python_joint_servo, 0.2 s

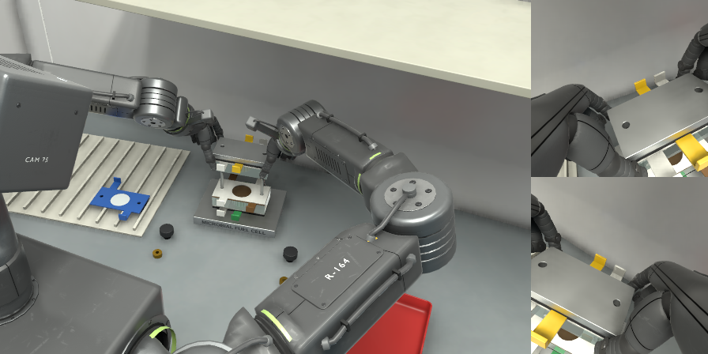R joints 106 32 -109 85 89 -40 56, 630 -52 937, -7 36 -93, 99 17 -1, 34, tips 12 8 105, 12 72 105, 5 37 53, -9 35 47, -18 35 43. L joints 110 30 -113 96 68 -50 97, 613 46 940, 7 -37 -93, -99 -17 0, 36, tips 13 -5 106, 12 -69 105, 5 -38 53, -8 -35 47, -18 -35 43. Torso joints 616. Base. Camera -169 -349 1575, 74 27 -62, 38 -92 4
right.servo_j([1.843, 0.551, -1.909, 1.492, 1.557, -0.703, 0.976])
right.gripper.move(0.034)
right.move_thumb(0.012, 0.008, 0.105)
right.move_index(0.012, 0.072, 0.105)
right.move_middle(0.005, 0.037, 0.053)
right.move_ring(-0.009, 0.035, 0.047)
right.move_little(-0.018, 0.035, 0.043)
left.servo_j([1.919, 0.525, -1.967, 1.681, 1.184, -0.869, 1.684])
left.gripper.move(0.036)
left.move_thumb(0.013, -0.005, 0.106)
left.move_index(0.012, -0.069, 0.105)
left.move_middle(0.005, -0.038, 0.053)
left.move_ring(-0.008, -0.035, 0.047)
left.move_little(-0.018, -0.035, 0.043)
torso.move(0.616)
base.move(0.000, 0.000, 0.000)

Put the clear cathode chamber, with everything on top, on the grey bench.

right.servo_j([1.849, 0.551, -1.906, 1.490, 1.562, -0.710, 0.974])
right.gripper.move(0.019)
right.move_thumb(0.016, 0.047, 0.094)
right.move_index(0.017, 0.032, 0.094)
right.move_little(-0.018, 0.034, 0.044)
left.servo_j([1.926, 0.528, -1.965, 1.681, 1.197, -0.874, 1.676])
left.gripper.move(0.021)
left.move_thumb(0.015, -0.040, 0.100)
left.move_index(0.017, -0.032, 0.092)
left.move_middle(0.005, -0.037, 0.053)
left.move_ring(-0.008, -0.036, 0.047)
